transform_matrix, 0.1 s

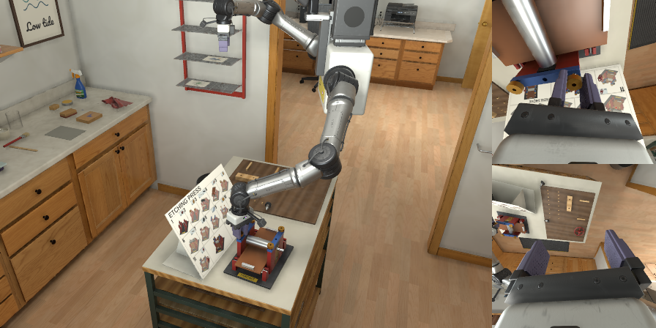R 544 -87 699, 0 0 -100, 0 -100 0, 94. L 425 598 165, 0 0 -100, 71 71 0, 24. Base. Camera 345 1841 1195, 4 -86 -50, -100 -5 1
right matrix: 1.000 0.000 0.000 0.544 0.000 -1.000 0.000 -0.087 0.000 0.000 -1.000 0.699; gripper: 0.094
left matrix: -0.708 0.706 0.001 0.425 0.706 0.708 0.005 0.598 0.002 0.005 -1.000 0.165; gripper: 0.024
base: 0.000 0.000 0.000

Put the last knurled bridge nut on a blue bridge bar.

left matrix: -0.708 0.706 0.002 0.425 0.706 0.708 0.005 0.598 0.002 0.005 -1.000 0.159; gripper: 0.000
